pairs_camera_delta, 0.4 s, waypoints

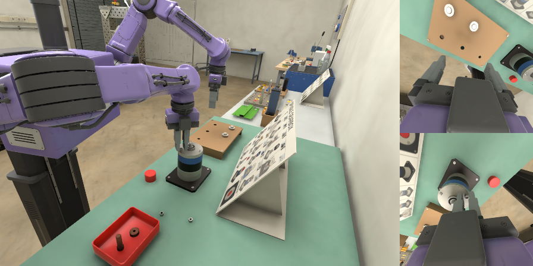R -60 40 670, -7 89 46, -95 8 -30, 15. L 60 -139 904, -7 88 46, -17 45 -88, 94. Base. Camera 488, 7 -88 -46

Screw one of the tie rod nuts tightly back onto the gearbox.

R: position x=+0 y=+5 z=+3 rotation rx=+0.5 ry=-6.5 rz=-3.4 grip=-15 | L: position x=+1 y=+0 z=+0 rotation rx=-0.1 ry=+0.2 rz=-0.2 | base forward=+0 left=+0 turn_left=+0.0
